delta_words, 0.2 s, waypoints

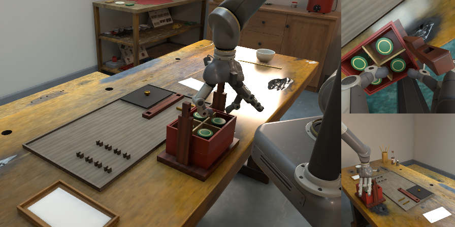R 164 434 830, 3 100 1, 94 -3 35, 43, tips 0 -34 158, 30 123 158, 0 31 160, -30 124 158. Base. Camera 567, 2 47 88, 100 -4 0

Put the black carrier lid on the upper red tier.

R left 9 up 6 near 7 cw 1 open 1t500499500i500501500m500500500r500501499 B500500500
